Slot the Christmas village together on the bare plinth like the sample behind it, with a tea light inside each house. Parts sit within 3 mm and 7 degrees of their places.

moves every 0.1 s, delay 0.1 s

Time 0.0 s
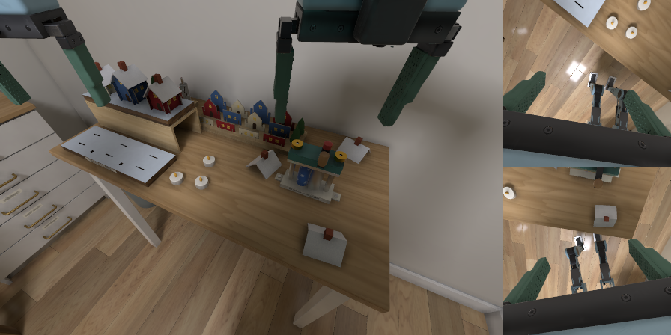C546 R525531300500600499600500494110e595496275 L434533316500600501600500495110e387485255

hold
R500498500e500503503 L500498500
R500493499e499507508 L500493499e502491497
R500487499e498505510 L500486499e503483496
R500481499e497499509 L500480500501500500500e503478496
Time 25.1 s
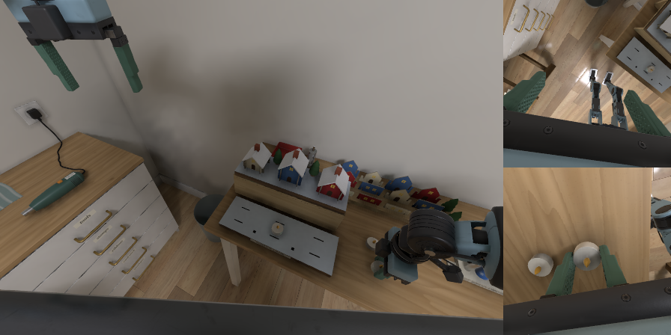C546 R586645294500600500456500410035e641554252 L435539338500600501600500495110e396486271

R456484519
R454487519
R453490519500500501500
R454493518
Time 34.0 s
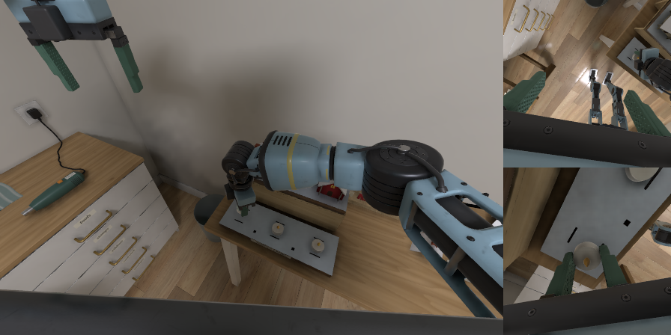C546 R494638336500600499533500406035e560560303 L435539338500600501600500495110e397486271

R501501500
hold
hold
hold
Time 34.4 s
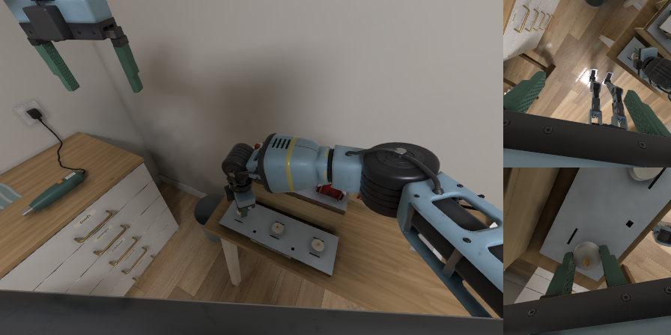C546 R494639336500600500533500406035e559561303 L435539338500600501600500495110e397486271

R500507501
R500515501500500499500
R500518500
R500516500
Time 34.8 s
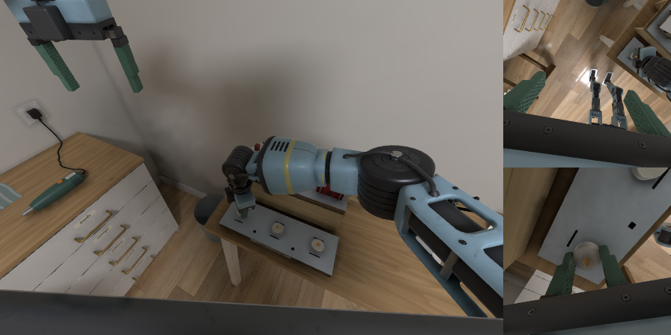C546 R494643337500600500533500406035e558563302 L435539338500600501600500495110e397486271

R500510500
hold
hold
hold
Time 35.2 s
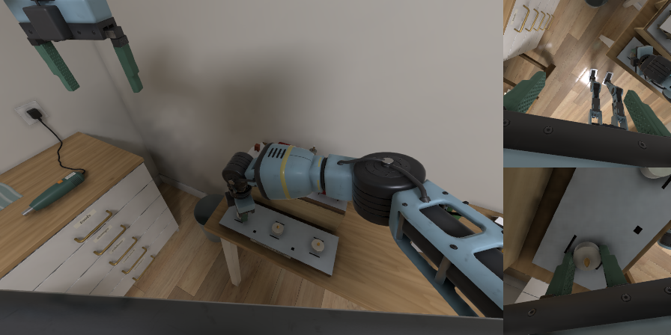C546 R494647337501600500533500406035e557565302 L435539338500600501600500495110e397486271

R500501501500501500515
hold
R500501500500500500500
hold
R500494500
